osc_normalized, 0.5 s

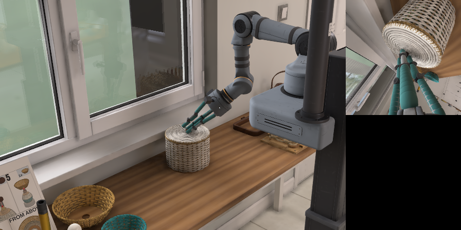R 582 8 166, 54 54 -65, -46 -46 -76, 20. Base. Camera -596 1161 929, 68 -62 -39, -69 -73 -4

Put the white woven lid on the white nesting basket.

[-0.001, -0.003, 0.033, 0.000, 0.000, 0.000, 0.46, 0.000, 0.000, 0.000]
